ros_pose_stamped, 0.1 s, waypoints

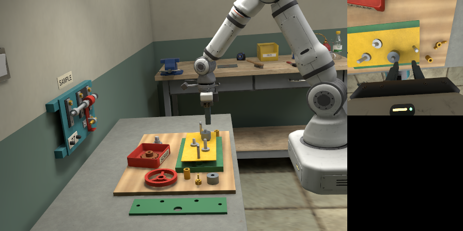R 468 -180 133, 0 0 -100, 2 -100 0, 36. Base. Camera 389 1242 589, 15 -95 -29, -99 -13 -8
pose: {position: {x: 0.4678, y: -0.1804, z: 0.1331}, orientation: {x: 1.000, y: 0.012, z: -0.001, w: 0.001}}
gripper: {position: 0.0355}
base: {forward: 0.0000, left: 0.0000, turn_left: 0.000}

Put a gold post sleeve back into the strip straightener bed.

pose: {position: {x: 0.4541, y: -0.2299, z: 0.1119}, orientation: {x: 1.000, y: 0.012, z: -0.002, w: 0.002}}
